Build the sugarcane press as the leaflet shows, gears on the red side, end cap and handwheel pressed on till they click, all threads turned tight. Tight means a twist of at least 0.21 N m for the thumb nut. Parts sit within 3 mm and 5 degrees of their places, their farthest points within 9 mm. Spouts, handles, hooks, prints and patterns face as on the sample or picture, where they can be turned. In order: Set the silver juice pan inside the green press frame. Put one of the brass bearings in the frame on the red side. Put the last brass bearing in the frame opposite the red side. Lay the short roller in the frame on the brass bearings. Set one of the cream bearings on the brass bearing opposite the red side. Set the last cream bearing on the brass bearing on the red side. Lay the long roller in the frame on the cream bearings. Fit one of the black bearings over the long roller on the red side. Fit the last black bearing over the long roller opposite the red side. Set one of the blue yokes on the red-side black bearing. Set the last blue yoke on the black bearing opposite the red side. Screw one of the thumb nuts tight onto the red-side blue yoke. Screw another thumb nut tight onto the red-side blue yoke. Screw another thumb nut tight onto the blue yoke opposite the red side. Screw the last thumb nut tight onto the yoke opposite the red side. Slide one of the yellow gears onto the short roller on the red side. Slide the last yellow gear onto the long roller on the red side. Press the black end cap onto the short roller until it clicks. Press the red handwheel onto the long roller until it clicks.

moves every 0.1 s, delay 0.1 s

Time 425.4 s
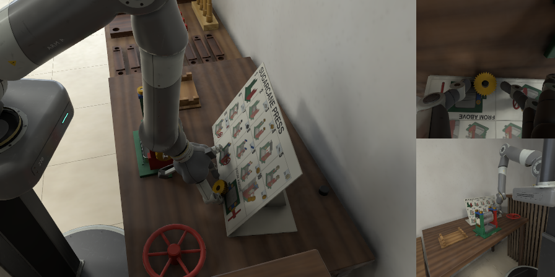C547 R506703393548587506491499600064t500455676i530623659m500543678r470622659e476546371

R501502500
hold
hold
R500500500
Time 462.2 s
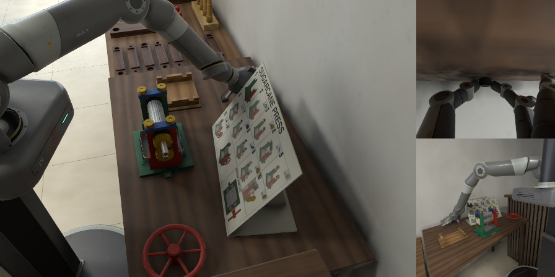C547 R554707502573563527469494595021t500476675i530616665m500520678r470603673e450591444

hold
hold
hold
R499500496
R496497496497500501500
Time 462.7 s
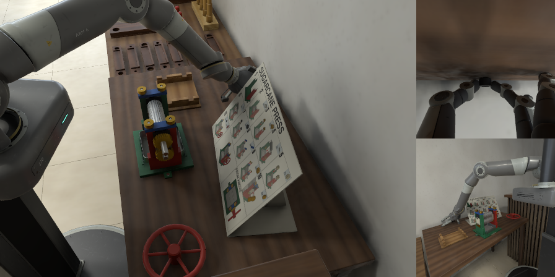C547 R554707502573563527469494595021t500476675i530614666m500520678r470599675e450590444

R490492495497500503500e490486506
R483488495497500505500
R475485494497500507500t500511497i500497502
R470486492496500509500e473473512
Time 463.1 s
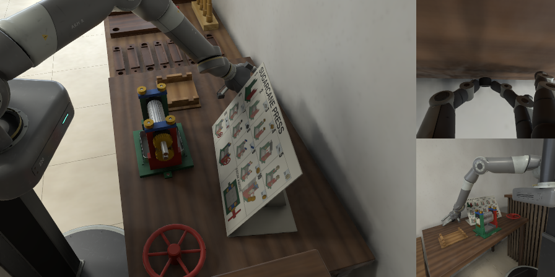C547 R548703501569568525470496595021t500476675i530608670m500520678r470599675e447584446

R472490492496501509500e455489523
R478491496498501508500e449504527
R481491497499500507500t500510497m500483494e451508524
R481490496498501506500m500482493e464502515
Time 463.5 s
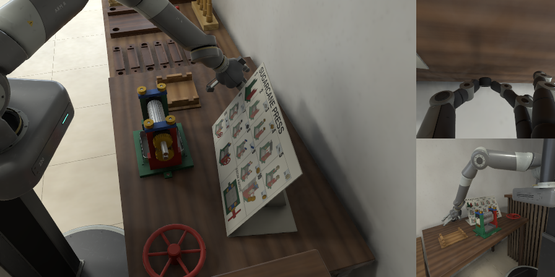C547 R537699499560577523470495595021t500476676i530606671m500520678r470599675e433578452

R483494494498501506500m500483494e477499508
R485495495498500506500m500482493e485495504
R479495495498500508500e487493503
R464489493496501513500t500509497m500484494e481484502
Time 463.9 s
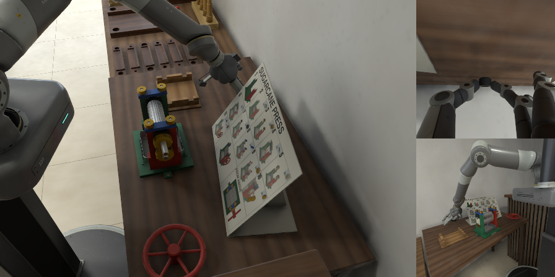C547 R531697497554582521471495595021t500476676i530606671m500520678r470599675e422577457

R451485492494500518500
R446485491494500521500t500510497m500483493
R446488491494501522500t500511496m500481492
R445490492493501523500
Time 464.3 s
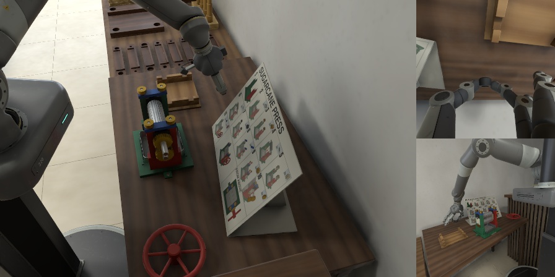C547 R511692494533593515472494596021t500476676i530606671m500520678r470599675e415567456

R444492493493500523500
R444494492493500523500
R445497491494500524500
R445501491494500524500
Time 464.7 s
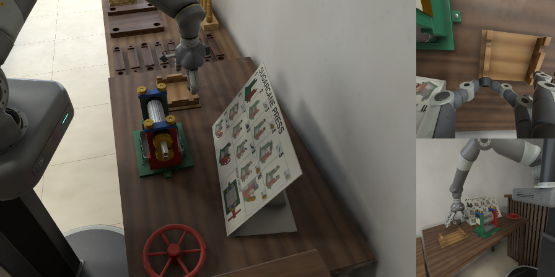C547 R483688490497600505475494597021t500476676i530606671m500520678r470599675e413560454

R445505490494500523500
R445510489494500522500
R446513488494500521500
R447517487495500521500
